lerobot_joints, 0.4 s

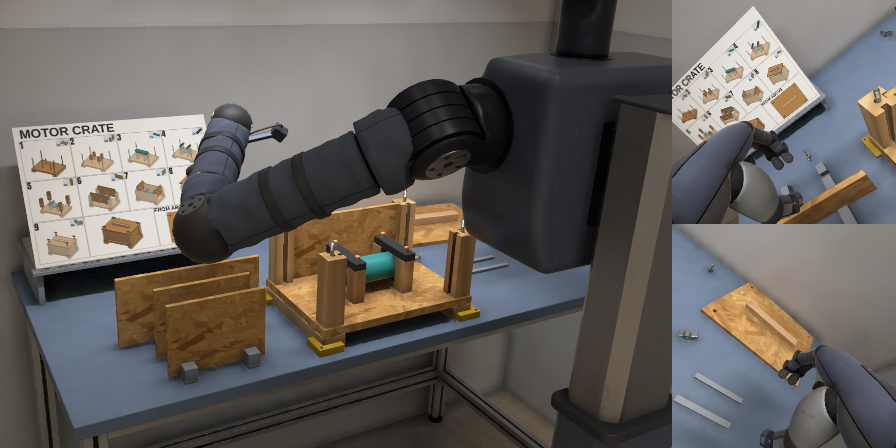R joints 36 58 -33 85 55 -59 15, 603 -439 200, 0 0 -100, 100 -1 0, 63, tips 15 8 124, 24 85 125, 6 85 125, -10 40 66, -21 39 59. L joints 41 50 -36 100 44 -74 32, 598 315 244, 0 0 -100, -100 0 0, 34, tips 15 -22 125, 24 -71 126, 7 -71 126, -10 -40 66, -22 -39 60. Torso joints 777. Base. Camera -695 807 737, 81 -47 -35, -49 -87 4
{"right_j1.pos": 36.1, "right_j2.pos": 58.2, "right_j3.pos": -33.0, "right_j4.pos": 84.9, "right_j5.pos": 55.0, "right_j6.pos": -58.7, "right_j7.pos": 15.1, "right_grip.pos": 65, "right_thumb_x.pos": 15.1, "right_thumb_y.pos": 7.7, "right_thumb_z.pos": 124.1, "right_index_x.pos": 23.8, "right_index_y.pos": 85.2, "right_index_z.pos": 125.3, "right_middle_x.pos": 6.1, "right_middle_y.pos": 85.3, "right_middle_z.pos": 125.0, "right_ring_x.pos": -9.6, "right_ring_y.pos": 40.3, "right_ring_z.pos": 65.9, "right_little_x.pos": -21.1, "right_little_y.pos": 38.9, "right_little_z.pos": 59.5, "left_j1.pos": 41.2, "left_j2.pos": 50.4, "left_j3.pos": -36.0, "left_j4.pos": 99.8, "left_j5.pos": 43.9, "left_j6.pos": -73.6, "left_j7.pos": 31.6, "left_grip.pos": 36, "left_thumb_x.pos": 15.1, "left_thumb_y.pos": -22.1, "left_thumb_z.pos": 124.8, "left_index_x.pos": 23.8, "left_index_y.pos": -71.4, "left_index_z.pos": 125.6, "left_middle_x.pos": 6.5, "left_middle_y.pos": -71.2, "left_middle_z.pos": 125.8, "left_ring_x.pos": -9.8, "left_ring_y.pos": -40.2, "left_ring_z.pos": 66.5, "left_little_x.pos": -21.7, "left_little_y.pos": -39.4, "left_little_z.pos": 60.0, "t1.pos": 776.7, "forward.pos": 0.0, "left.pos": 0.0, "turn_left.pos": 0.0}

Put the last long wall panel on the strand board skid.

{"right_j1.pos": 36.1, "right_j2.pos": 58.1, "right_j3.pos": -33.0, "right_j4.pos": 84.7, "right_j5.pos": 55.0, "right_j6.pos": -58.7, "right_j7.pos": 15.0, "right_grip.pos": 66, "right_thumb_x.pos": 15.1, "right_thumb_y.pos": 7.7, "right_thumb_z.pos": 124.0, "right_index_x.pos": 23.8, "right_index_y.pos": 84.9, "right_index_z.pos": 125.6, "right_middle_x.pos": 6.4, "right_middle_y.pos": 84.7, "right_middle_z.pos": 125.2, "right_ring_x.pos": -9.7, "right_ring_y.pos": 40.0, "right_ring_z.pos": 65.4, "right_little_x.pos": -20.9, "right_little_y.pos": 38.8, "right_little_z.pos": 59.5, "left_j1.pos": 34.1, "left_j2.pos": 55.8, "left_j3.pos": -33.6, "left_j4.pos": 94.8, "left_j5.pos": 47.6, "left_j6.pos": -63.8, "left_j7.pos": 25.8, "left_grip.pos": 36, "left_thumb_x.pos": 14.4, "left_thumb_y.pos": -21.7, "left_thumb_z.pos": 124.8, "left_index_x.pos": 23.4, "left_index_y.pos": -71.4, "left_index_z.pos": 125.7, "left_middle_x.pos": 6.6, "left_middle_y.pos": -71.2, "left_middle_z.pos": 125.8, "left_ring_x.pos": -9.9, "left_ring_y.pos": -40.0, "left_ring_z.pos": 66.2, "left_little_x.pos": -21.5, "left_little_y.pos": -39.4, "left_little_z.pos": 60.1, "t1.pos": 776.7, "forward.pos": 0.0, "left.pos": 0.0, "turn_left.pos": 0.0}
